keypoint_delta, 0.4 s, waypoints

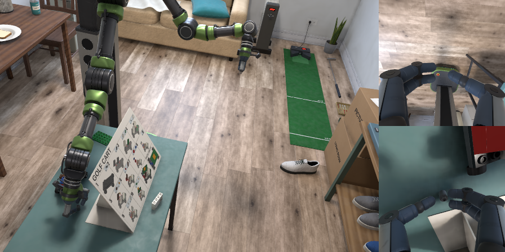R -327 1127 786, 4 99 10, 34 -11 94, 22, tips 0 -20 129, 12 19 130, -12 19 131. L 384 936 1612, 0 100 0, -20 0 -98, 20, tips 0 19 129, 12 -18 131, -12 -18 131. Base. Camera 1142, 7 64 76, 99 -10 0

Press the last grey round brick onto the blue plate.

R500505500498501496501500504t500500500i500500500m500500499 L500500500499500496501500504t500500500i500500500m500500500 B500500500
